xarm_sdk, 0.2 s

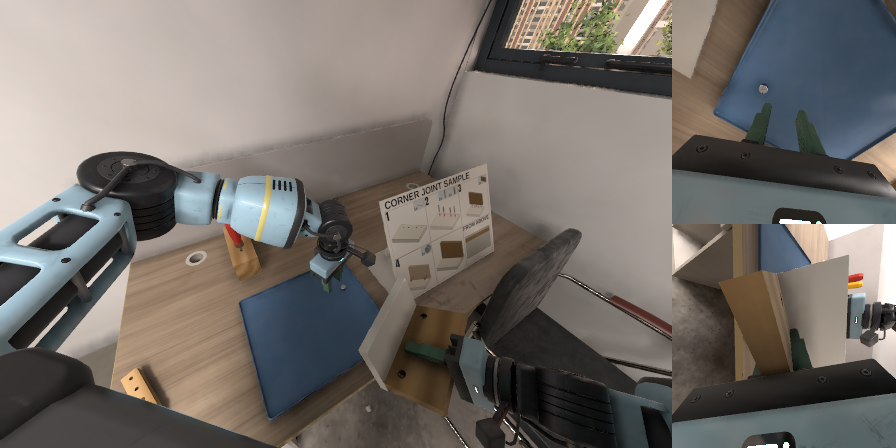R 385 -88 112, 29 81 -51, 18 48 86, 18. L 526 109 79, 1 1 -100, -92 39 0, 35. Base. Camera 191 20 580, 73 18 -66, 23 -97 0
right.set_servo_cartesian([384.9, -88.0, 112.0, 120.6, -0.4, 160.3])
right.set_gripper_position(138)
left.set_servo_cartesian([525.8, 108.9, 79.2, -180.0, 0.7, -112.8])
left.set_gripper_position(270)
base.move(0.0, 0.0, 0.0)

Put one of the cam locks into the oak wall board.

right.set_servo_cartesian([384.8, -88.3, 113.0, 120.4, -0.2, 160.2])
right.set_gripper_position(0)
left.set_servo_cartesian([544.3, 95.4, 58.2, -179.7, 0.3, -112.0])
left.set_gripper_position(211)
